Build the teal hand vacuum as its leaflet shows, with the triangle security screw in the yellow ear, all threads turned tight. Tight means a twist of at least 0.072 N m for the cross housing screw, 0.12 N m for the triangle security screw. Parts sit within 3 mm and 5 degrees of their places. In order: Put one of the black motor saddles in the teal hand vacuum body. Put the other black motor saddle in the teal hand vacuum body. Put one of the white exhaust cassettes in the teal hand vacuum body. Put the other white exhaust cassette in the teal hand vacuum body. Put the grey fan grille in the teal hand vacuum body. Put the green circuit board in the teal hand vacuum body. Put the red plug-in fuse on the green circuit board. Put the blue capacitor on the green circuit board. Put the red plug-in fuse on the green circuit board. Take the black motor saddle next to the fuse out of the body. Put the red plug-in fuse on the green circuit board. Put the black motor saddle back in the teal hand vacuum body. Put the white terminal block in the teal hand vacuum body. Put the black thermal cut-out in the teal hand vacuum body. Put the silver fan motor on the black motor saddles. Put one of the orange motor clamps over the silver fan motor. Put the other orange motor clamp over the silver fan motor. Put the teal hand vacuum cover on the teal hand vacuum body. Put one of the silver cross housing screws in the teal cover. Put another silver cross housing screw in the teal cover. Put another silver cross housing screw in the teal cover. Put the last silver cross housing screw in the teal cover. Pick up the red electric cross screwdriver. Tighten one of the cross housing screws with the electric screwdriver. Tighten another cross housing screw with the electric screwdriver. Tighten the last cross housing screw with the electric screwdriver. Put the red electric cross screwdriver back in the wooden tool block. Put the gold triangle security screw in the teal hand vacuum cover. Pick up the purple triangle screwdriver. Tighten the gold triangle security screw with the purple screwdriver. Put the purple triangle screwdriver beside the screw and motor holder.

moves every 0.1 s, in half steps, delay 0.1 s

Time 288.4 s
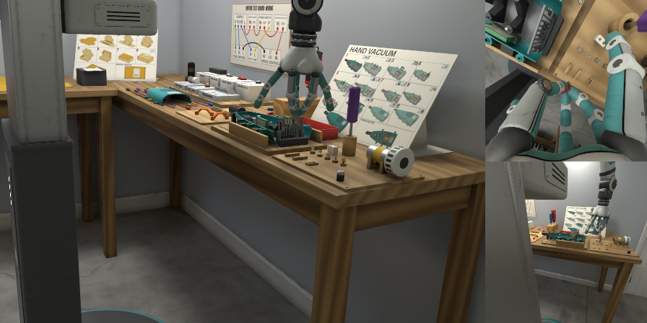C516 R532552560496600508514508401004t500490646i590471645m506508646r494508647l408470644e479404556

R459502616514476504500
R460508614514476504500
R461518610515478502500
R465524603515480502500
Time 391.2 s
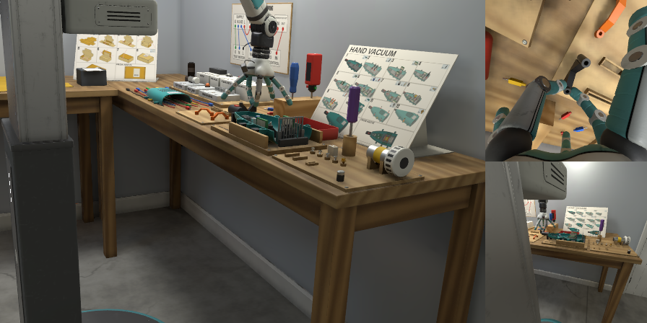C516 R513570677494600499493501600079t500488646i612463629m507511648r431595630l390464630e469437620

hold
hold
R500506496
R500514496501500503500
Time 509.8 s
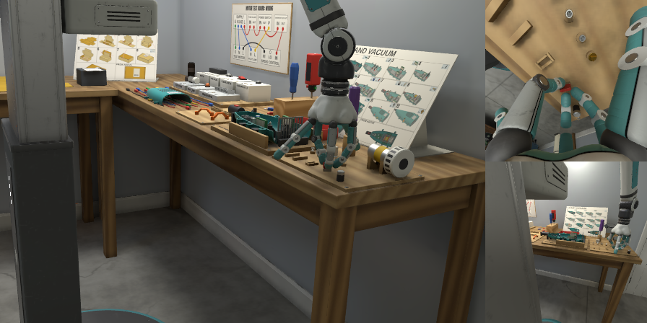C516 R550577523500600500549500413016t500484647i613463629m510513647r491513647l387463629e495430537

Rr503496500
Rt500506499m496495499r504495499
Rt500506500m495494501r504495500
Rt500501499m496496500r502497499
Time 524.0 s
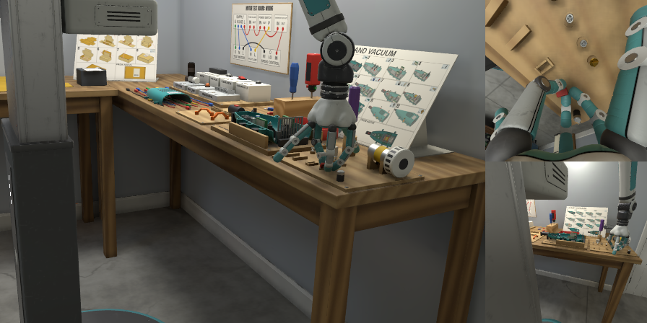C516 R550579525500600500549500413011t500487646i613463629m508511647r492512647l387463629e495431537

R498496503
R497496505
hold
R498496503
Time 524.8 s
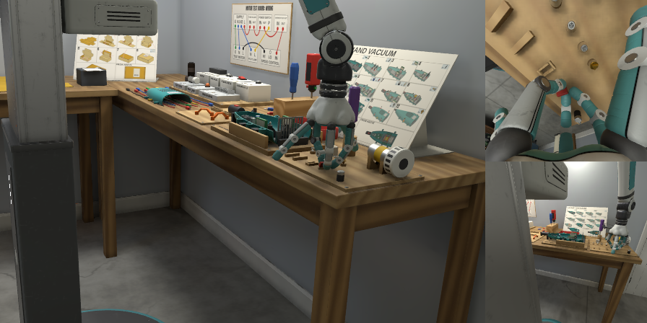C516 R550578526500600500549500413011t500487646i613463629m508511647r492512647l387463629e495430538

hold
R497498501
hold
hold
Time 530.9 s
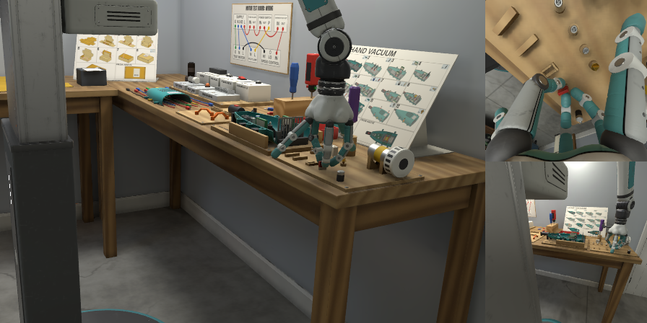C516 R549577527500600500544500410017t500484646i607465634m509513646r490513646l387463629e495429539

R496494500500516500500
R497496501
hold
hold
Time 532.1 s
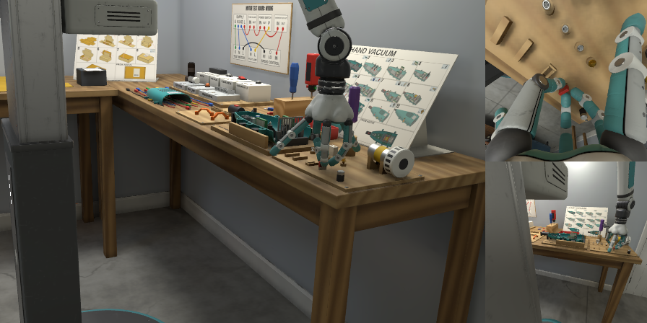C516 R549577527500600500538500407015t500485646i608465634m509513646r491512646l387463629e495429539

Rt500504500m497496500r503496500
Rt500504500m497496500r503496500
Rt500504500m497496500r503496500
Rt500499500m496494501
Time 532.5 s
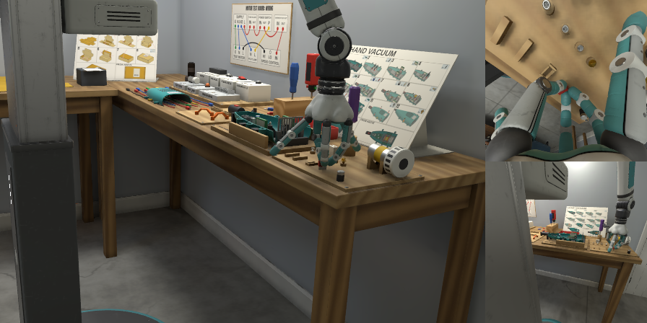C516 R549577527500600500538500407007t500489647i609465633m507509647r493509647l387463629e495429539

Rt500502498m498497497r503497497
Rt500506496i502500498m496495495r504495496l504502504
Rt500510494i498501502m494494492r506494494l506502505
Rt500509495i495502504m494494494l506502505
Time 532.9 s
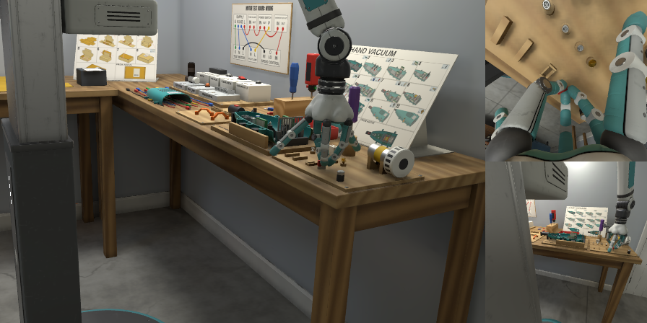C516 R549577527500600500538500407004t500490646i608465634m507507647r493507647l389464631e495429539

Rt500508496i495502504l506502505
Ri495501504l506502505
Rt500507497i495502504m494494496r506494496l506502505
Ri495501503l506502504
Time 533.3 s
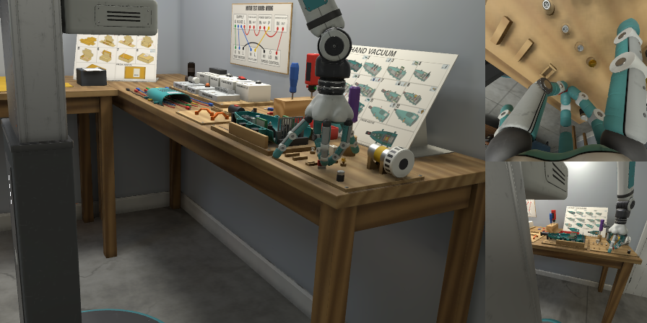C516 R549577527500600500538500407004t500491646i602467638m507507647r494508646l396466637e495429539

Rt500507496i498501501l506502504
hold
Ri497501502r506493495l506502504
Ri495502503
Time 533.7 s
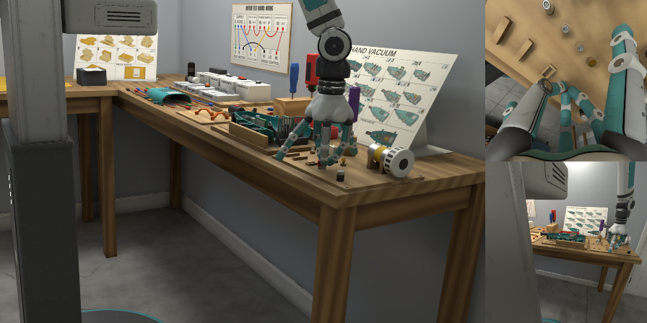C516 R549577527500600500538500407004t500491646i599468640m507508647r494508647l402468641e495429539

hold
hold
Rt500512492i499500500m491490492r510489491l499500499
Rt500519487m487484487r514484486
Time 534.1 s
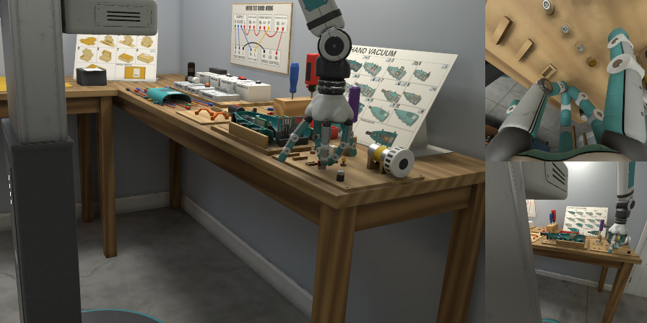C516 R549577527500600500538500407004t500491646i594470643m507508647r494508647l406470644e495429539

Rt500520486i498500500m486484486r514483485
Ri497501501r515483484l502500501
Ri496501502l503501501
Rt500518487m486486487
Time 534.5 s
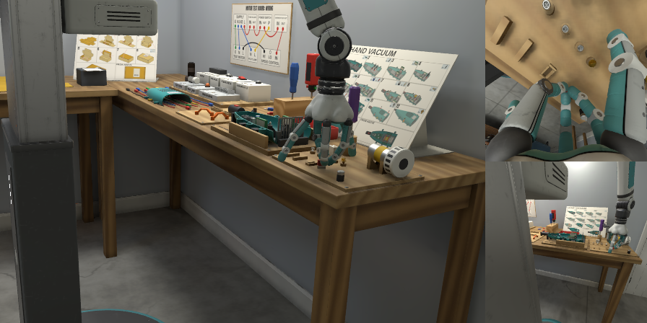C516 R549577527500600500538500407001t500493645i592470644m506506646r493507646l406469643e495429539

hold
Rt500516489m487490490r515484485l503501501
Rt500511493i499501501m489493493r513487488
hold
Ri499500500m489494493r514487488
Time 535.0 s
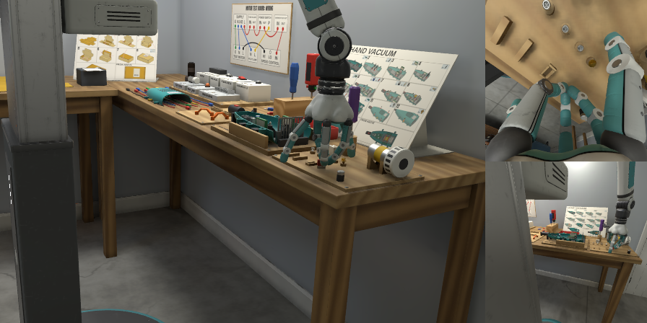C516 R549577527500600500538500407002t500493645i589471645m506506646r493508646l411471645e495429539

Rt500520486i501499499m484487487r518481482l499500500
Rt500526479m481482481r521476475
Rt500526478i501500499m480482480r522476474
Rr522475473l501500500
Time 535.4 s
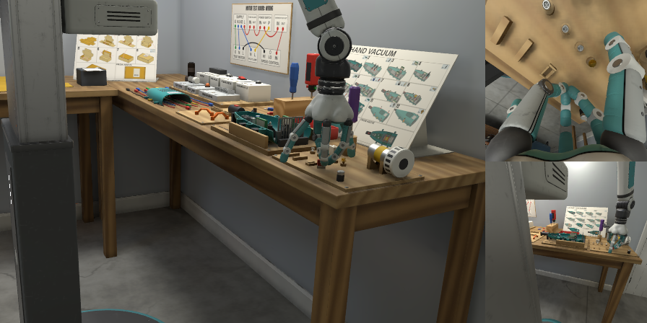C516 R549577527500600500538500407000t500494644i590471645m506505646r494508646l410471645e495429539

Rt500525479
Rt500524480m480483481
Ri500500501r522474472
hold
hold
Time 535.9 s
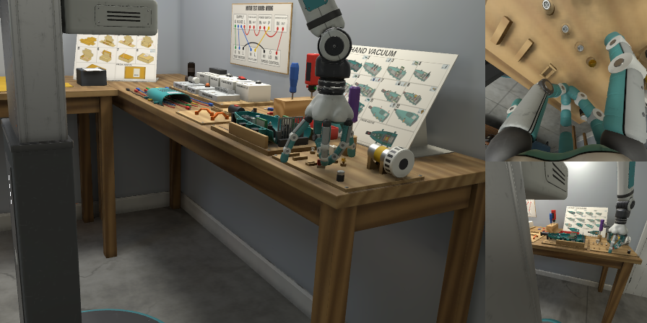C516 R549577527500600500538500407000t500494644i590471645m506505646r494508646l411471645e495429539

Rt500519485i498501501m482488486r520479478l501500501
R498500499t500514490m485493491r518483483l502501501
Rt500508495i499500500m488498495r515487487
R497498501t500506497i499500500m490500496r514489489l501500500
Rt500504498m491500497r512491491l499500500
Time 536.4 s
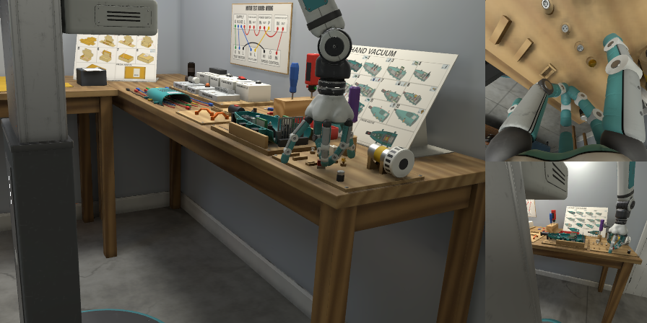C516 R549577527500600500538500407001t500493644i588472646m505507646r494508647l413472646e495429538

R497498501t500503499i501500500m493499498r510492493
Rt500502499m494499498r508492494
Rt500502499r506492494
Rt500501499i501499499m496500498r505493496l499499499
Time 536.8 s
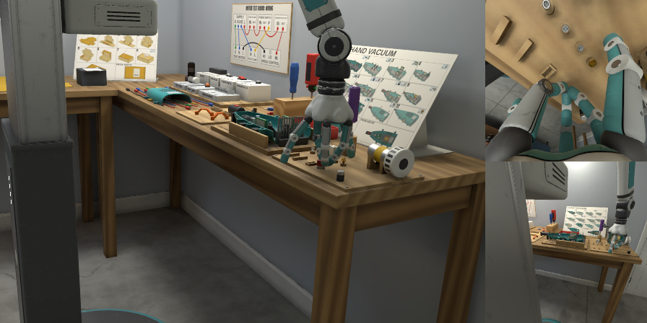C516 R549577527500600500538500407002t500492646i589471646m505507647r495509647l411471645e495429538

Ri504499498m498500499r503495497l496498498
Rt500500499i507498496l493497496
Rt500501499i508497495l491497496
Rt500503499m498499499r504495496
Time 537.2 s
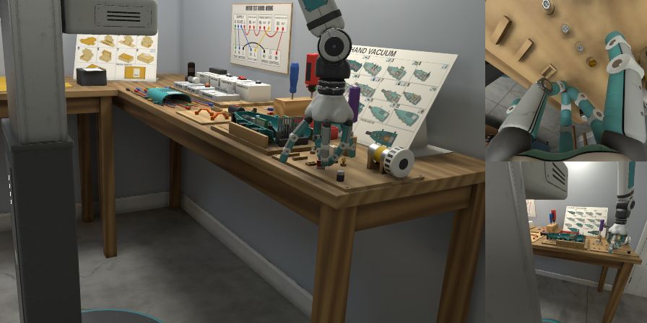C516 R549577527500600500538500407004t500490646i593470643m506507647r494508647l407469643e495429538

R497496501500498500500i502499498m497496497l498500499
R497496501500494500500i500500501r505495496l500500499
R497494501500486500500i498501501l500500499
R499494502500476500500i498501502m497498498r504494496l502501501
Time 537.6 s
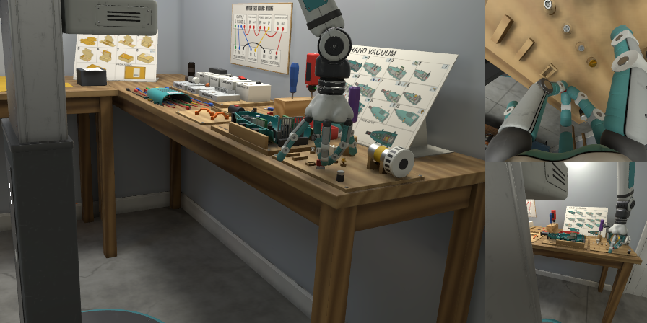C516 R549577527500600500541500409003t500490646i597468641m506506646r494508646l403468641e494428539

R499496502500470500500t500504498l503501502
R498498503500468500500i498501501
R496498502500468500500
R496498502500468500500t500505497l502501501
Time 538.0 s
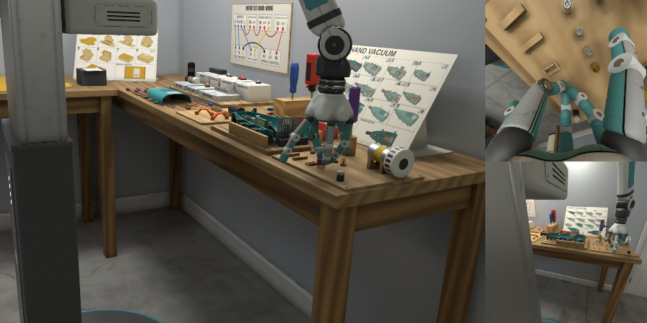C516 R549577528500600500560500420002t500490647i594470643m506506646r494507646l406469642e494428539

R497500501500472500500i498501501r504494496l503501501
R499502502500482500500i497501501l504501502
R499502502501492498500i497501502m497497498
Rr504493496l502501501
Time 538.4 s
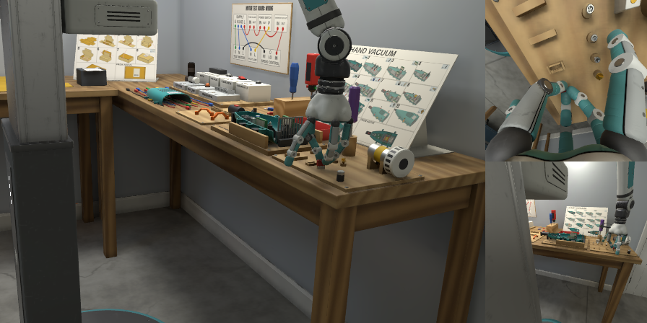C516 R549577528500600500573500432002t500490646i591471644m505506646r494507646l409470644e495429539

hold
hold
Rt500503499m498499499r502497498
Rt500501500m500501500r500501500l499499500
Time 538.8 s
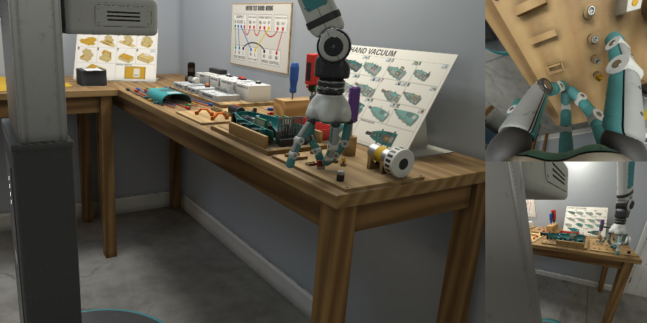C516 R549577528500600501574500432002t500490646i590471645m505505646r494507646l410471645e495429539

Rt500499500i501500500
Rm501501500r500501500
Rt500499499r499500499
Rt500498500m501501500r499501500
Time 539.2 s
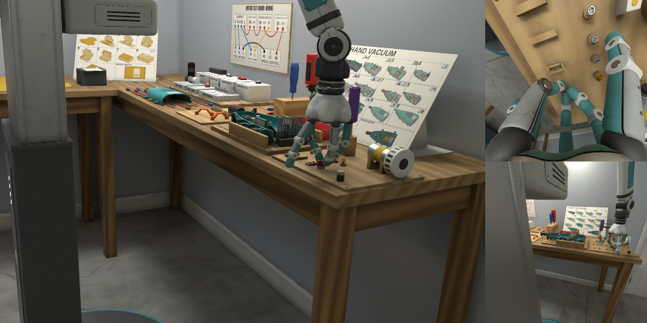C516 R549577528500600500573500432005t500489647i591471645m506507646r493509647l409470645e495429539

Rt500496500m502503500r498503500
Rr498503500
Ri509497495m502504500l489497494
Ri514495491l487496492
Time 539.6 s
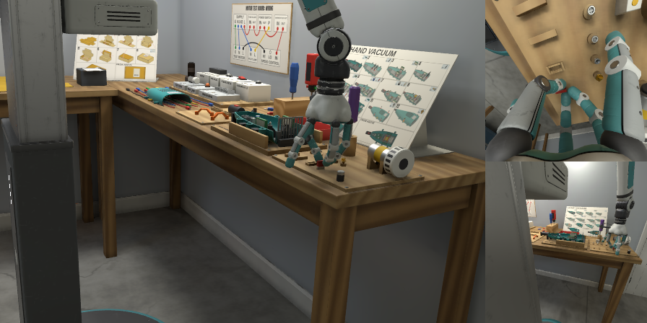C516 R549577528500600500573500432011t500485646i591471645m508509646r491511646l409470645e495429539

Rm501503500l487496492
Ri508497494l491497493
Rl491497493
Ri504499497m500501501l493498493
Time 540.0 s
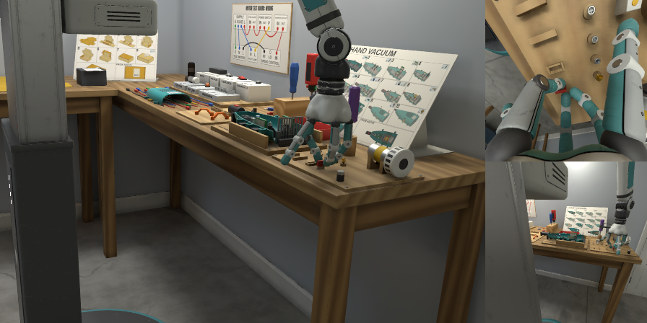C516 R549577528500600500573500432014t500485646i605466636m509512646r491512646l394466636e495429539

Ri504499497l492498493
Ri504499496
Ri504498496l496499496
Ri505498495l498499498
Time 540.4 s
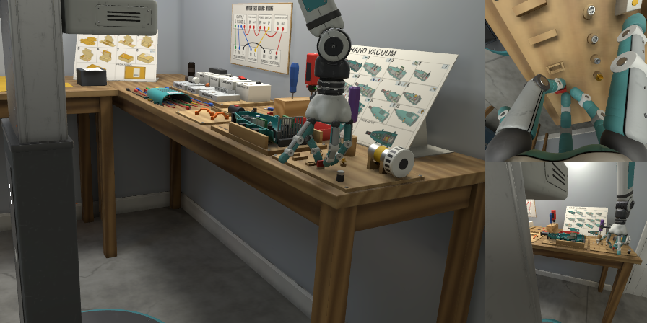C516 R549577528500600500573500432015t500485646i608465633m509513647r491512646l388464630e495429539

hold
R496498500498506499500
R496498500498516499500
R496498500500522500500
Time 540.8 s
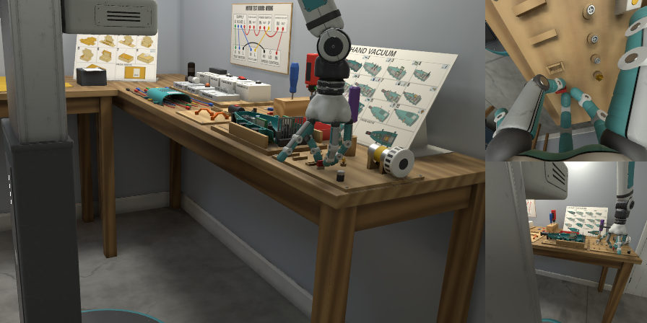C516 R549577528500600500571500430015t500485646i613463629m509513647r491512646l387463629e495428539

R496496500500526500500
R494496499500526500500
R494496501500526500500
R494498501500526500500
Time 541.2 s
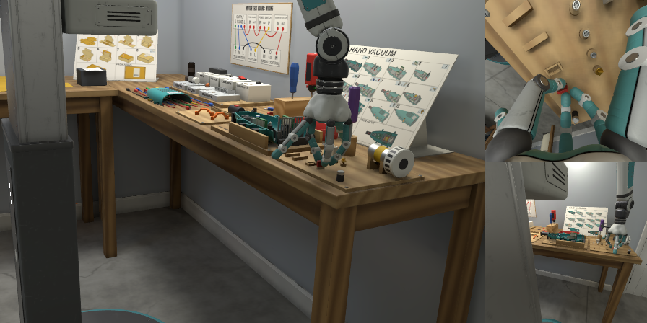C516 R548577528500600500556500417015t500485646i613463629m509513647r491512646l387463629e494428539

R493498500500526500500
R494498499500520500500
hold
R498496499500502500500
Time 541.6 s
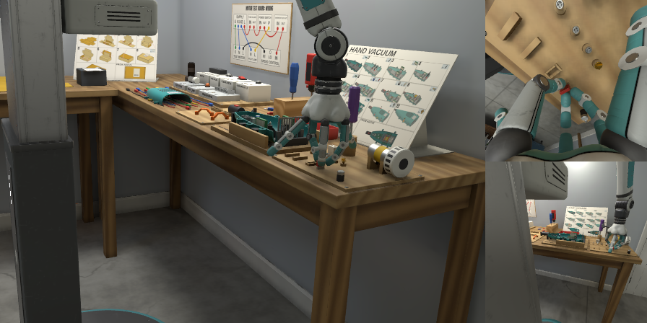C516 R547577528500600500542500409015t500485646i613463629m509513647r491512646l387463629e494428539

hold
R499498502
hold
hold
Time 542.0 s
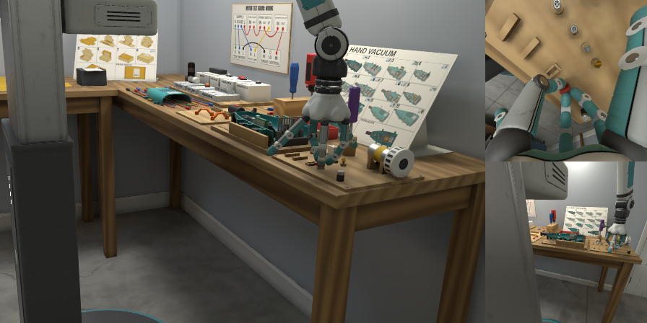C516 R548577528500600500542500409015t500485646i613463629m509513647r491512646l387463629e494428539

hold
hold
R498498499
hold
hold
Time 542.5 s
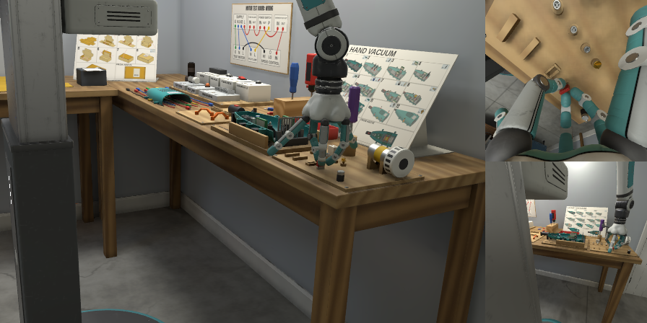C516 R548577528500600500542500409015t500485646i613463629m509513647r491512646l387463629e494428539

hold
Rt500503500m498497500r502498500
Rt500505500m497496500r503497500
Rm497495499
Rt500505500m497495499r503496500
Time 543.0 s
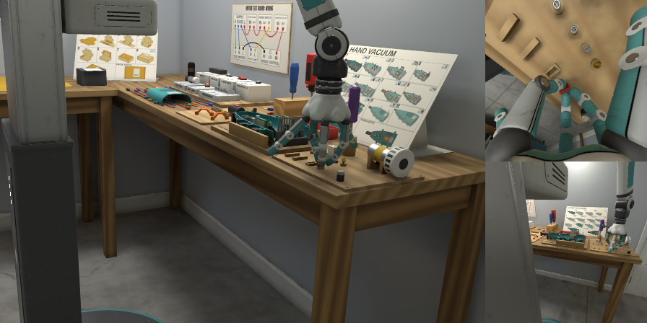C516 R548577528500600500542500409009t500488647i613463629m507510647r492510646l387463629e494428539

Rm496495499r503496500
Rt500501499m499499499r501500499
Rt500504497i498501502m497497497r502497497l501500501
Rt500507495i495502505m495495495r504495495l504501503
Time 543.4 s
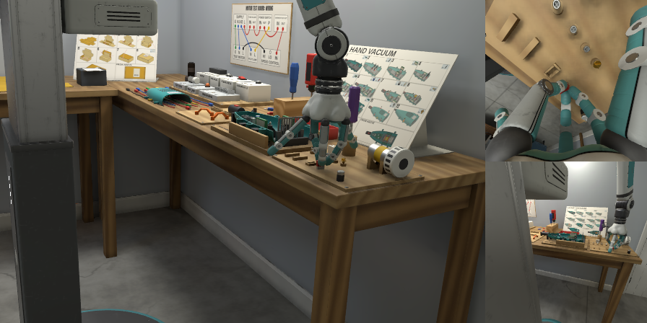C516 R548577527500600500542500409006t500489647i613463629m507509648r493509647l387463629e494428539

Rt500509495i494502505m494493495r505494496l507502506
Ri494502505
Ri494502505l506502505
Ri494502505l506502505
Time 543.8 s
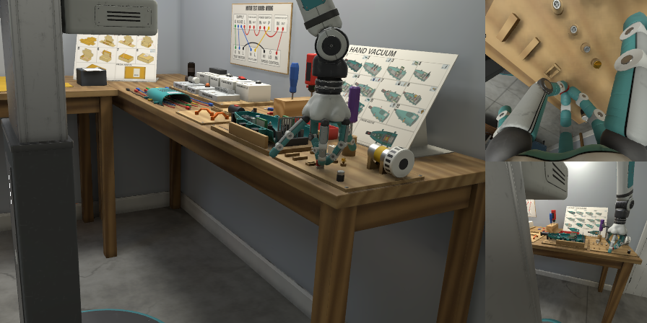C516 R548577528500600500542500409005t500491646i607466634m506508647r493508646l393465634e494428539

Ri494502504l506502505
Ri494502504l506502504
Ri494502504l505502503
Ri493502504l502501501
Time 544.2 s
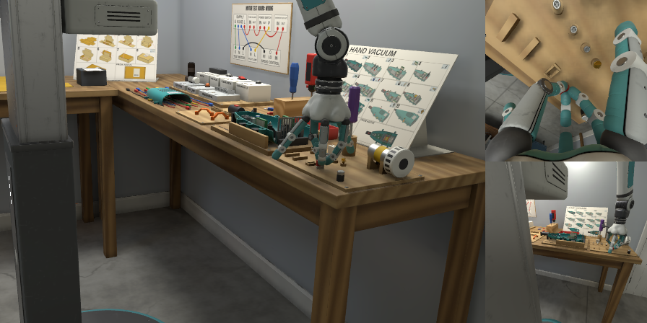C516 R548577528500600500542500409005t500491646i600468639m506508647r493508646l400467640e494428539

Ri493502504l504501502
Rl505502503
Rt500507496i496501502
Ri496501502l505502503
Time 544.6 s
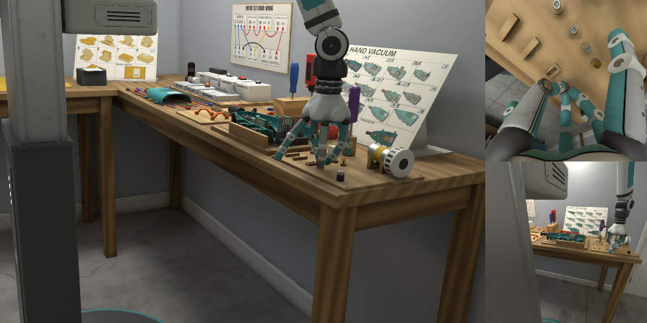C516 R548577528500600500542500409005t500491646i593470643m506508647r493508646l405469642e494428539

hold
Rt500504500i503499498m499500500r502499500l498499499
Rt500504499i505498497
Rl498499498
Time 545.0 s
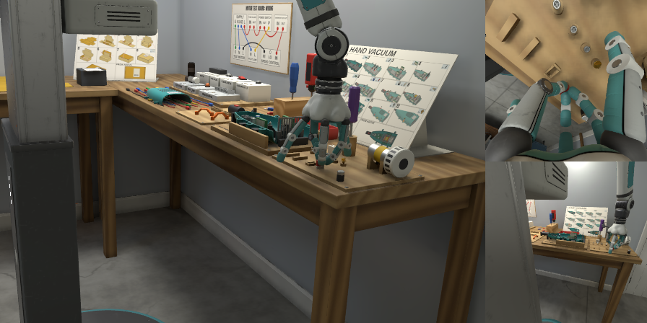C516 R548577528500600500542500409006t500491647i592470644m507509647r493509647l407470644e494428539

Rt500505499i505498497m499498499r502497499l498499499
Ri505499497l498499499
Ri505499497l497499498
Rt500504498i504499497m499498499
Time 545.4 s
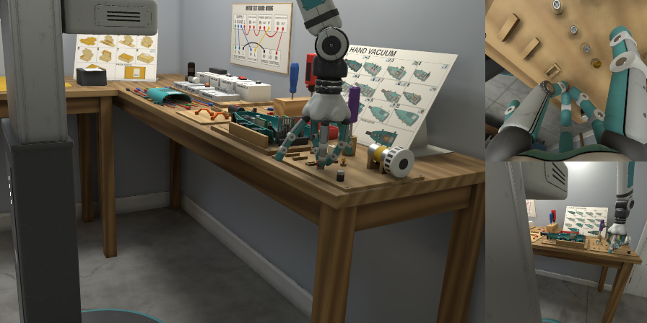C516 R548577528500600500542500409006t500492648i597468641m507511648r493510648l404468642e494428539

Rt500499499i504499497m500498499r501497499l498500498
hold
hold
Rt500502498i505498497l496498497
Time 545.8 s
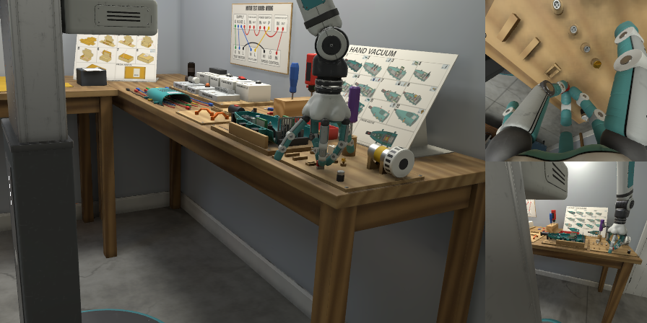C516 R548577528500600500542500409007t500490648i602467638m508510648r493509648l402468640e494428539

Rt500504497i505498497l496498497
Rt500506497m499500500l495498497
Rt500508497i506498494r502499500l489496491
Rt500508497
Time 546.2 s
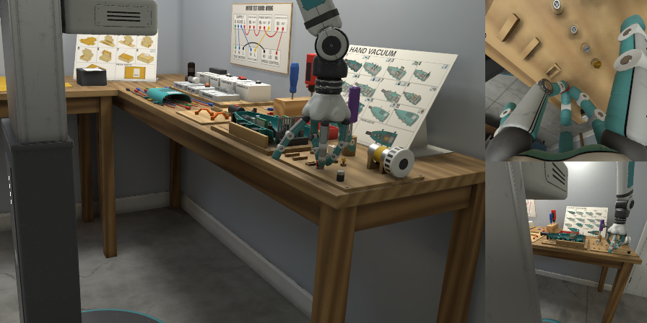C516 R548577528500600500542500409006t500491647i607465634m508510648r493509648l397466637e494428539

Rt500508497r502498499
Rt500506497
Rt500504497m500498499
Rt500502497r501497499l499500499
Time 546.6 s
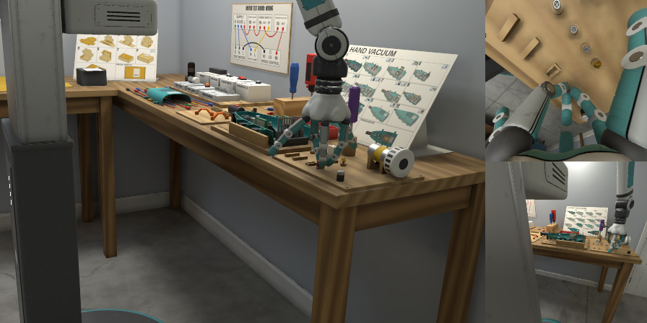C516 R548577528500600500542500409007t500494646i611464630m508512649r493512649l389463630e494428539

hold
Rm492487493r506488492
Rt500505497
Rt500508496m492488493
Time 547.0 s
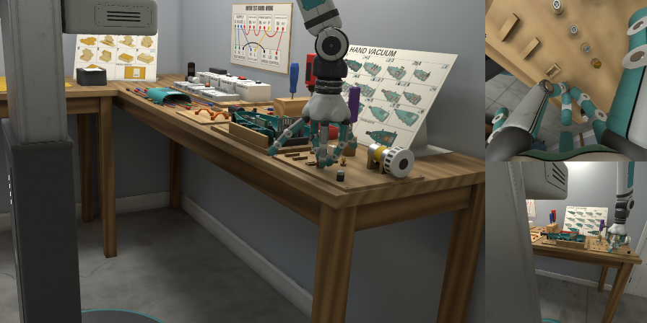C516 R548577528500600500542500409005t500492646i611464629m507510648r494509648l388463629e494428539

Rt500513493
Rt500517491m492492494r507493494
Rt500520489
hold
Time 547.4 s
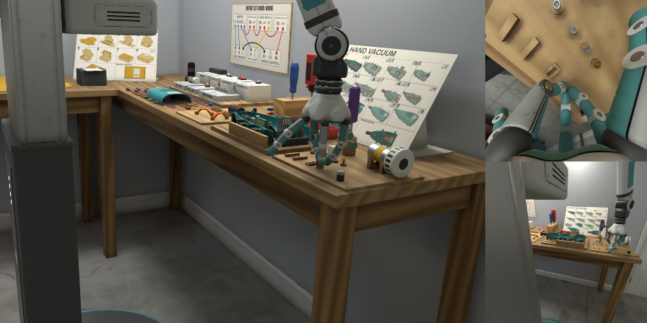C516 R548577528500600500542500409004t500493646i611464629m506510648r493509648l388463629e494428539

hold
hold
hold
Rt500493501m493485490r508487491
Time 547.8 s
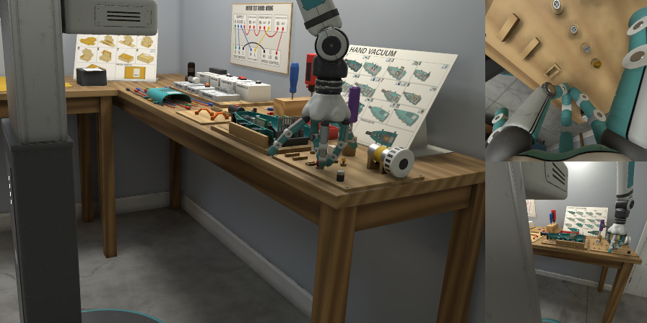C516 R548577528500600500542500409005t500496646i611464629m506512649r493511648l388463629e494428539

Rt500489502r508486491
Rt500487502r508487491
Rt500495499
Rt500505497m493494494
